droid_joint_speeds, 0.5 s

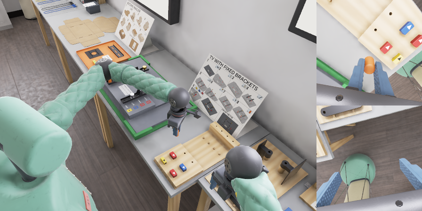R joints 103 68 -79 134 -70 103 -112, 519 -294 289, 0 0 -100, 0 -100 0, 110. L joints 82 43 -75 122 89 -100 19, 629 108 147, 0 -1 -100, -87 -50 0, 18. Torso joints 575. Camera 161 -462 1019, 39 61 -69, 84 -54 0

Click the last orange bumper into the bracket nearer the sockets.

[0.00, 0.00, 0.00, 0.00, 0.00, 0.00, 0.00, 0.00, -0.05, 0.49, 0.07, 0.16, 0.05, 0.03, -0.32, 0.92, -0.002]
